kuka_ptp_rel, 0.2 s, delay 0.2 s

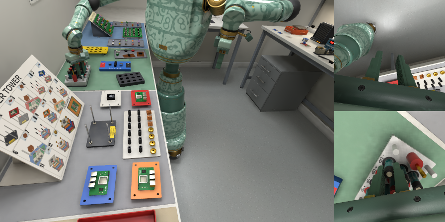R joints 74 40 -93 71 -124 84 -78, 525 -300 926, 0 0 -100, 100 -6 0, 17. L joints 40 95 -37 133 127 -106 -6, 292 391 1125, 0 -1 -100, 98 19 0, 28. Torso joints 441. Base. Camera 1085 573 1488, -67 -35 -65, -53 84 9

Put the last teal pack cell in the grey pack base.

R: PTP_REL {A1 0.04, A2 0.01, A3 -0.01, A4 0.11, A5 0.02, A6 0.08, A7 0.05}
R: GRIP(26.8)
L: PTP_REL {A1 0.02, A2 0.16, A3 -0.07, A4 0.06, A5 -0.04, A6 0.19, A7 -0.13}
